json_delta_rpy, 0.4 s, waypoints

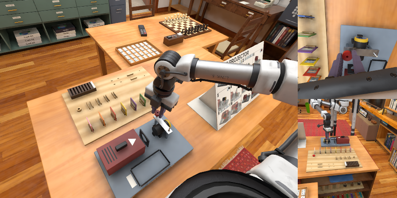R 595 -118 111, 0 0 -100, -82 -58 0, 23. Base. Camera 289 61 578, 61 -27 -75, -31 -95 9

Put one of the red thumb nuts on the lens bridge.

{"arm": {"position": {"x": 0.0, "y": -0.2, "z": -8.5}, "grip": 0.16}}
